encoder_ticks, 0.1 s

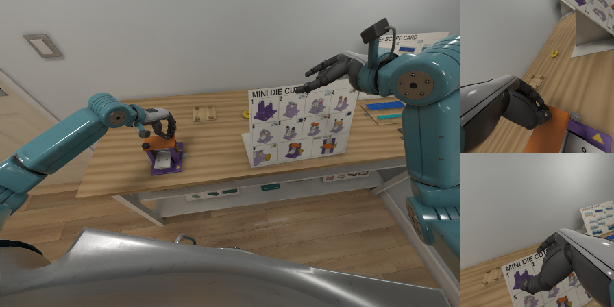R joints 47 29 -23 124 38 -86 85, 520 -119 1222, 28 71 -65, 93 -36 0, 44, tips 15 6 124, 15 87 125, 6 44 74. L joints 27 56 -30 108 51 -59 17, 491 303 991, 5 -5 -100, -95 29 -6, 16, tips 24 -30 124, 23 -64 126, 5 -59 125. Torso joints 409. Base. Camera 109 11 1455, 57 9 -82, 15 -99 0
2581,2380,1786,3453,2475,1065,3012,44,15,6,124,15,87,125,6,44,74,2359,2685,1711,3280,2626,1380,2246,16,24,-30,124,23,-64,126,5,-59,125,409,0,0,2048

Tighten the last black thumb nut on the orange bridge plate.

2580,2380,1787,3454,2476,1066,3012,45,15,6,124,15,88,125,6,44,75,2361,2684,1710,3280,2629,1378,2244,18,23,-29,124,23,-65,126,5,-62,125,409,0,0,2048
